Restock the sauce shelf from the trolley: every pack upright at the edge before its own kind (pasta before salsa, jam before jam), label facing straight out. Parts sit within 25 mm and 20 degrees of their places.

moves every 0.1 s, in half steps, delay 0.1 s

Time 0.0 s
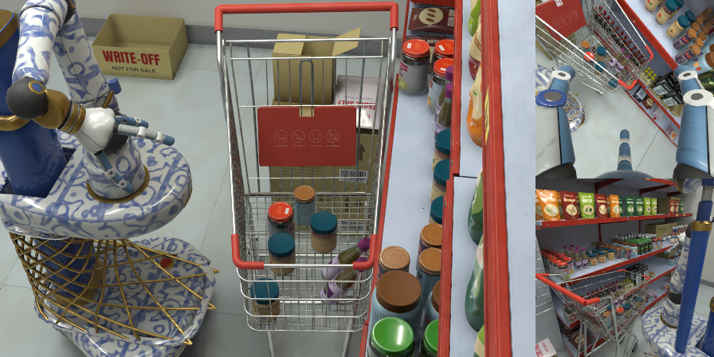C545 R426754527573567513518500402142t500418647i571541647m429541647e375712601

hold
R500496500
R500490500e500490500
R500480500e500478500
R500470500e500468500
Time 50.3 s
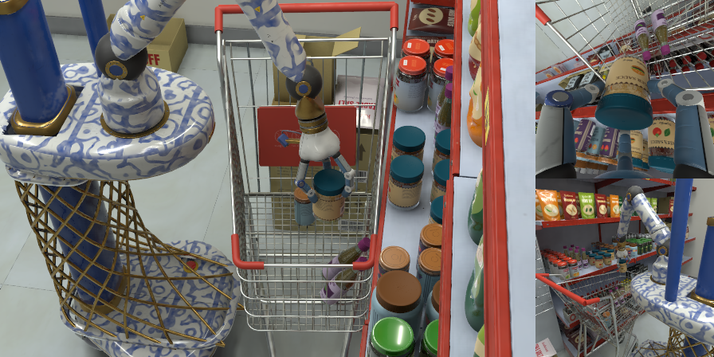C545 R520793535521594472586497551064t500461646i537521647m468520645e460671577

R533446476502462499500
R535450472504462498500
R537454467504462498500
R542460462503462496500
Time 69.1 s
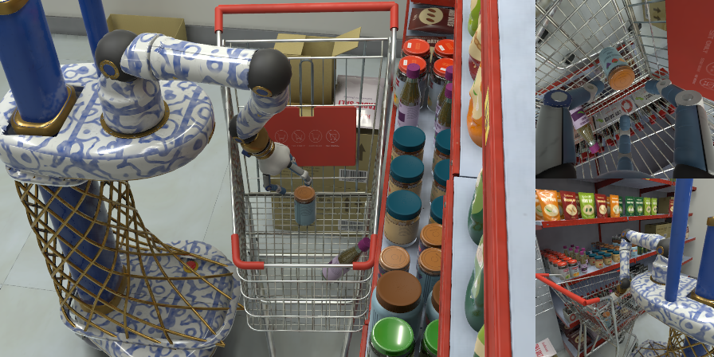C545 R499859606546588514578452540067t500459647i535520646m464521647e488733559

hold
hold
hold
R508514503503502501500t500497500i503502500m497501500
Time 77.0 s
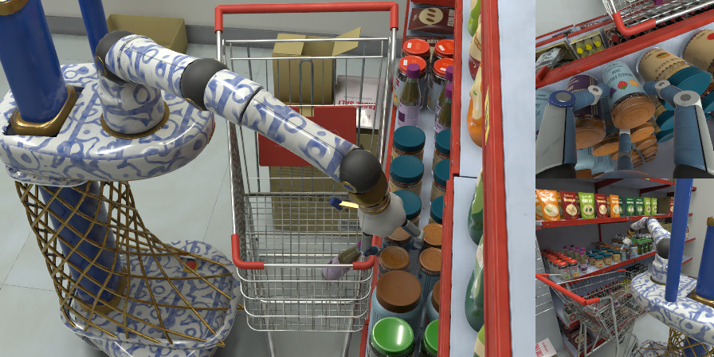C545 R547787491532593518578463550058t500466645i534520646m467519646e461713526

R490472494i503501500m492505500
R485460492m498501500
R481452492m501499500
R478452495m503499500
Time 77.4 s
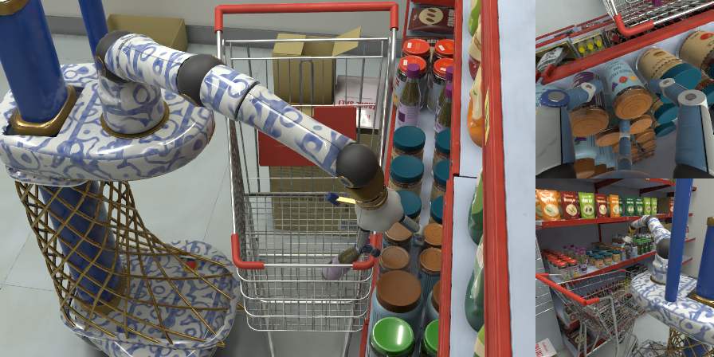C545 R544780489532593518578463550075t500456646i539522646m459524646e458708526

R477460502
R471470518
R463480539499500498500
R457494563496502497500
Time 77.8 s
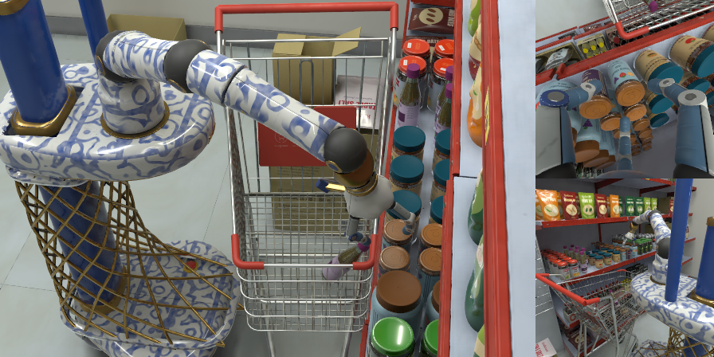C545 R539773490532593517578463550074t500456646i539522646m461523646e454701527

R453508582496506497500
R456522594498512496500
R462530598499518498500
R474536599501522497500
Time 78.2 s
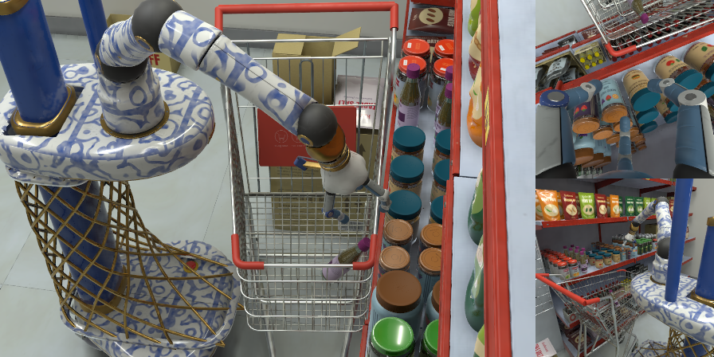C545 R530774506536592513580462547073t500456646i539522646m461523646e442682534

R483542601503526496500
R492544599505526496500
R500546598505526497500
R506548597508526498500
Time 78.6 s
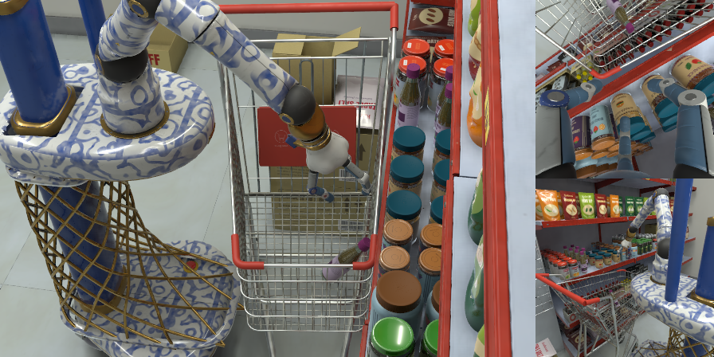C545 R526784530541591506587459529073t500456646i539522646m461523646e443673547

R511550594509524500500
R512556587512524501500
R513566580512524506500
R513572565506524513500
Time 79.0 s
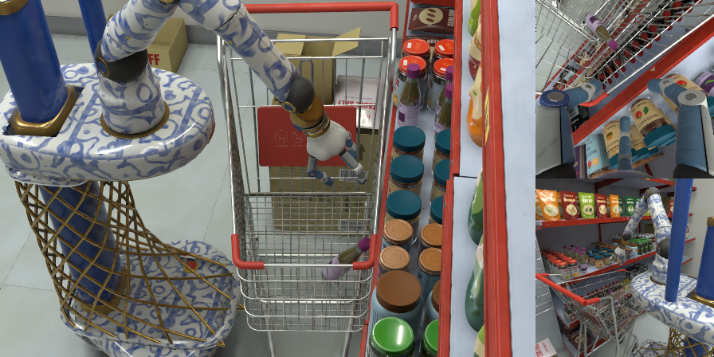C545 R528794548542591504590458511073t500456646i539522646m461523646e451674554

R511574550499524521500
R509578538494524525500
R507580530490524527500
R506584522488524526500
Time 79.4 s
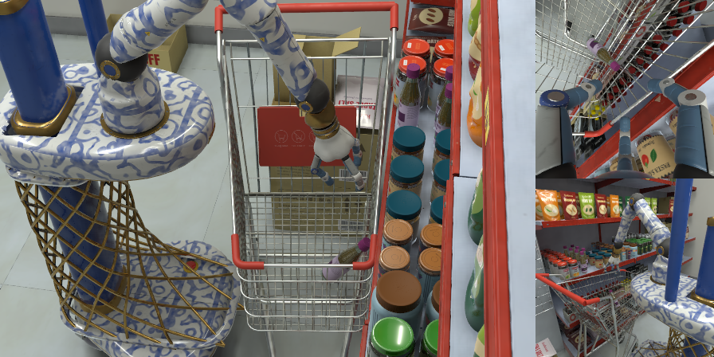C545 R530811559529596499595471494073t500456646i539522646m461523646e469682569

R506588517486524527500
R505594511484520527500
R503596505480514527500
R502590499480508523500
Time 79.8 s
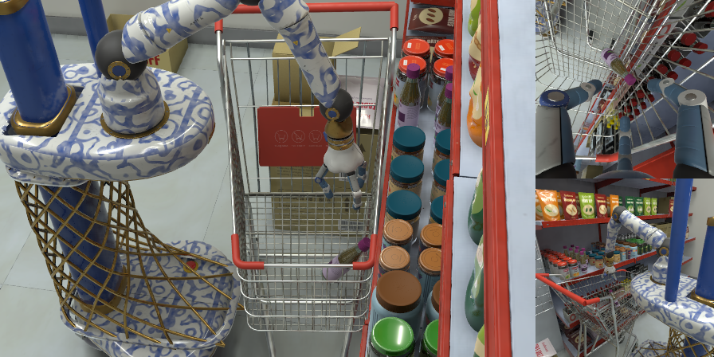C545 R531830563508599486597489479073t500456646i539522646m461523646e484700589

R501580497484504518500
R499566494492502511500
R497552495
R498528496
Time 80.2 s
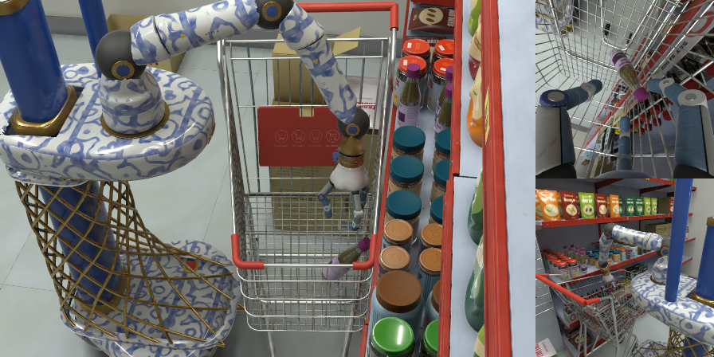C545 R531848562494597476597500476073t500456646i539522646m461523646e491721599

R499508498
hold
hold
R498518496t500502500i498499500m502498500
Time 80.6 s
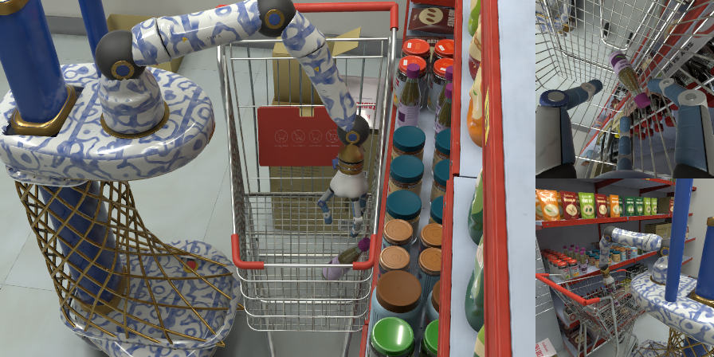C545 R530852562494597476597500476073t500456646i539522646m461523646e491724599

R496538491i496498500m503498500
R495552485t500512498i485492497m514491497
R494558483t500502500i497499500m503498500
R495562485t500509499i489494498m511493498
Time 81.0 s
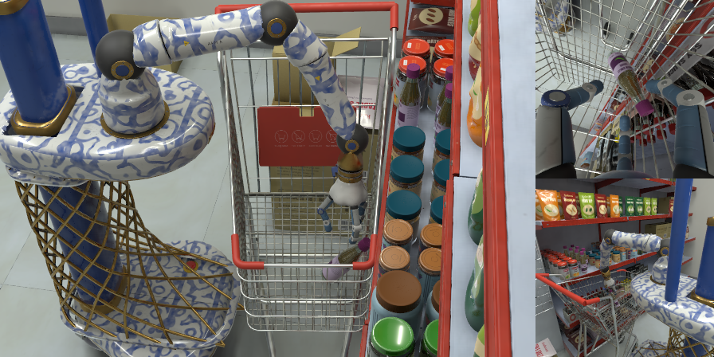C545 R529860559494597476597500476058t500463645i531518645m468518645e493733596

R495562485500500500500t500496502i505503502m495503502
R497560484t500497501
R497556484
R497546488
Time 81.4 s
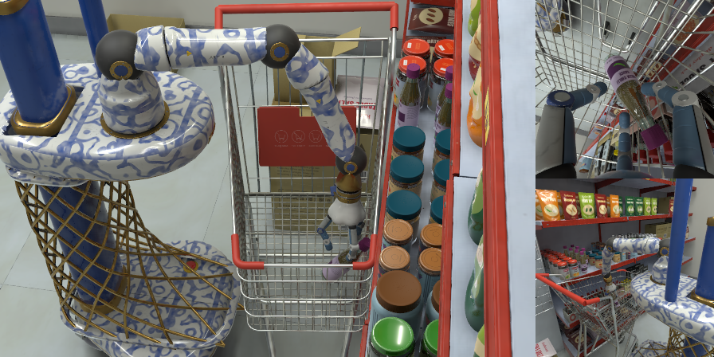C545 R528872556493597475597501476059t500462647i532518646m468518646e493743593

R497532493
R498516496
hold
hold
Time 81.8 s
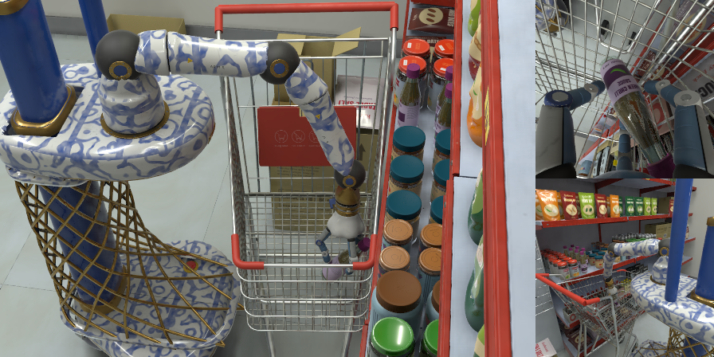C545 R528880555493597476597501476064t500460647i535520647m465520647e493750591

hold
Rt500506500i495497500m505497500
Rt500511500i490494500m510494500
Rt500512500i489494500m511494500
Rt500512500i489494500m511494500
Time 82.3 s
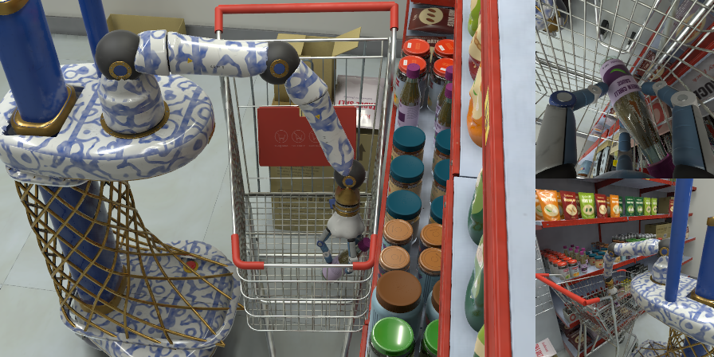C545 R528880555494597476597500476051t500467647i529517647m471517647e493750591

Rt500504499i493496498m506497498
Rt500514494i480488490m519489491
Rt500524488i468481481m530483482
Rt500525488m531483482
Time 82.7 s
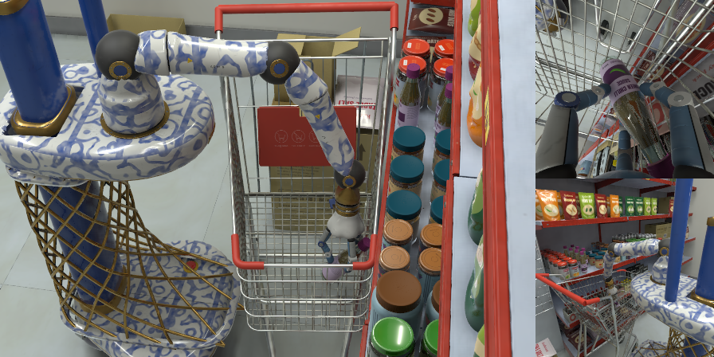C545 R528880555493597476597501476045t500470646i528516647m474514646e493750591

R498492501t500526487i466481479m532483481
R494478507t500526488
R492458515500498500500t500524489i465480479m531485482
R486436522502494499500i466481480m531486483
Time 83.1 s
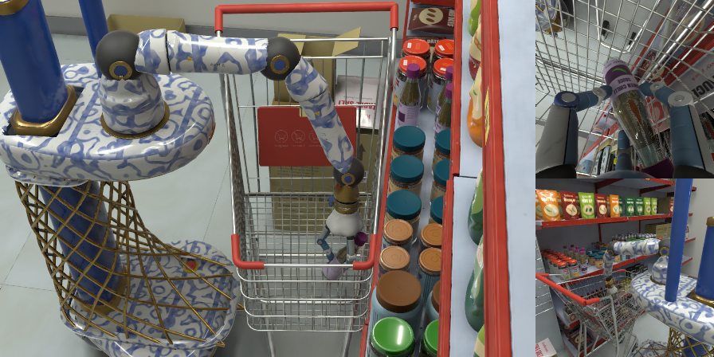C545 R527877556494597476597500476043t500472645i528516647m475512646e493748592

R482416526504490500500
R479402530507484501500m532487483
R480396532512480501500i466480479
R482394533513476500500
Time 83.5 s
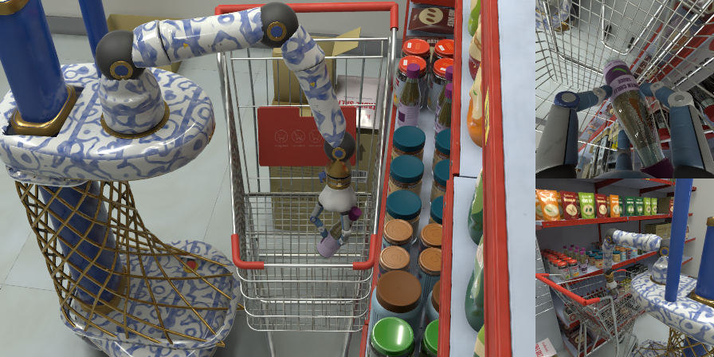C545 R523856563497598480599500487043t500473645i528516647m475513646e491721593

R486394531513472500500
R490394529513470500500
R493392528513472500500m532488483
R497392526514472498500
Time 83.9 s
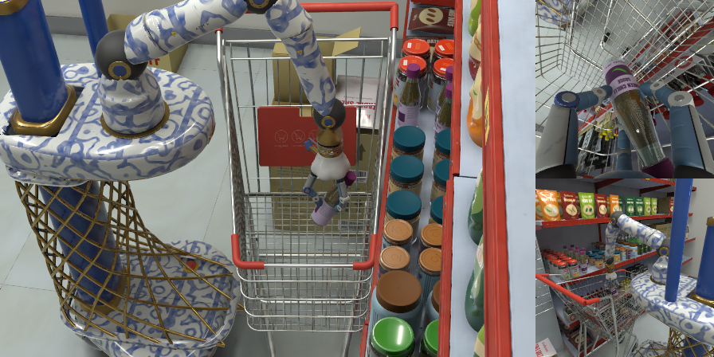C545 R521836569501599489600499506043t500473645i528515647m475513646e486703589

R503392525514470493500
R510392522514470487500
R519394517512472483500
R527398516510472480500
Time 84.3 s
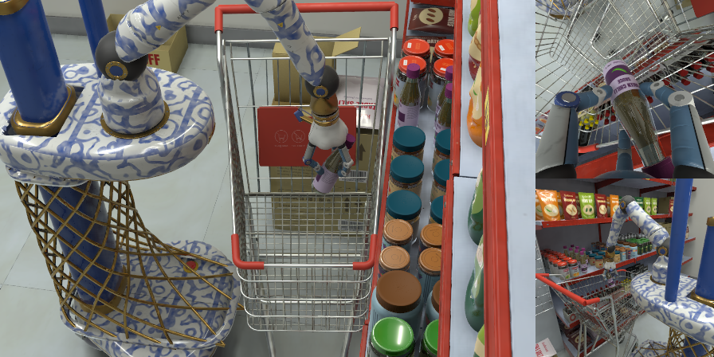C545 R522813574511599500596490527043t500473645i529515647m476514646e473684582

R535406512510472480500
R537416509509474482500
R538432506507478486500
R536448505505482487500
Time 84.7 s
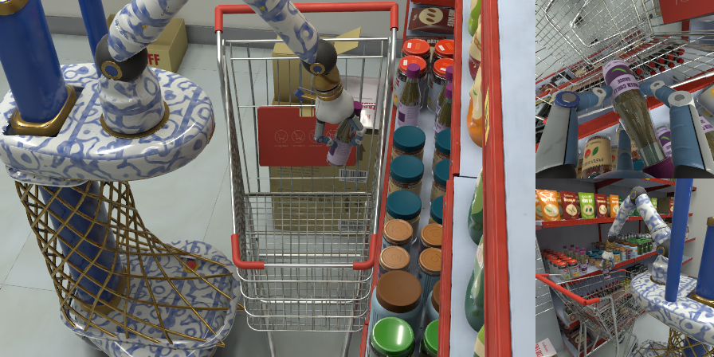C545 R530794577524597509586475544043t500473645i529515647m476514646e461673574

R524466504505488491500t500522490i464482479m532488483
hold
R502496499
hold
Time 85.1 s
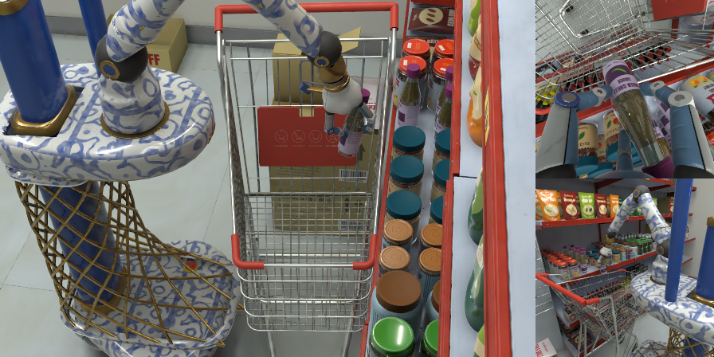C545 R535788578528595513582469549043t500473645i529515647m476514646e458672570

hold
R508492503
R518484505
R532476507500496496500
R545470507500490491500
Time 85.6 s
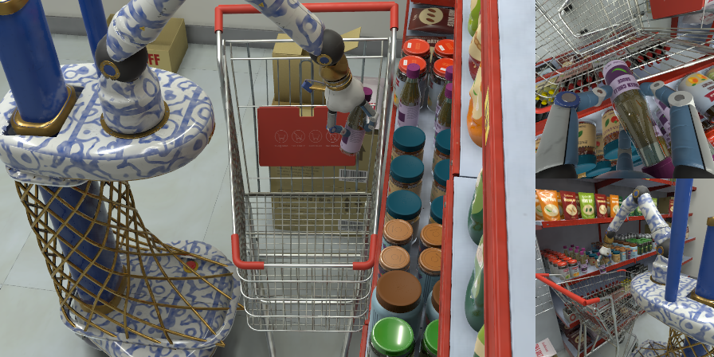C545 R537787579528595513582469549043t500473645i529515647m476514646e458672571

R561468507502484486500
R575472504502482481500
R578482501502482481500
R572492499501482484500t501521491i464482478m531489484
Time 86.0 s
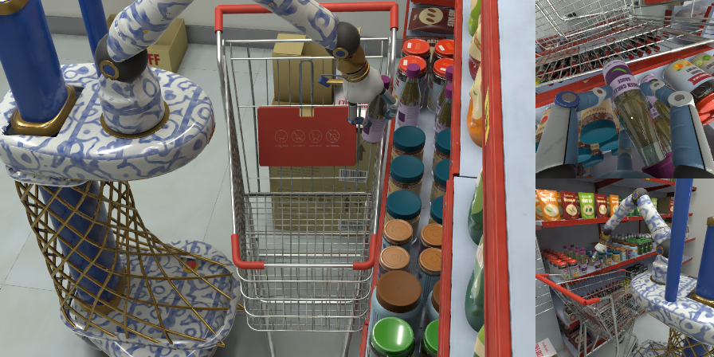C545 R550781580535592517573462557043t500473645i529515647m476514646e461675568

R560504496501486488500
R547514496501488493500
R530522497500492496500
R515524499501496497500
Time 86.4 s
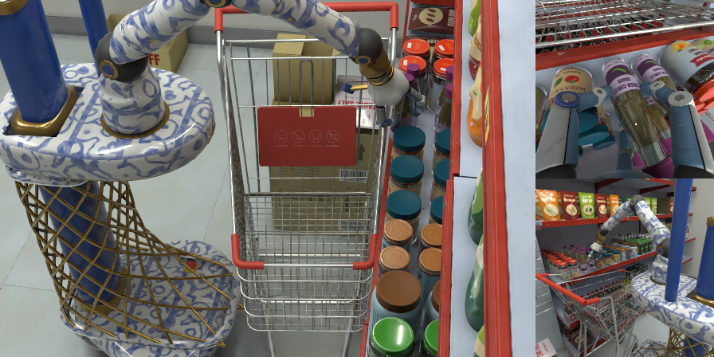C545 R563782580540589522563456564043t500473645i528516647m476514646e468683563

R507518501
R502514499
hold
hold
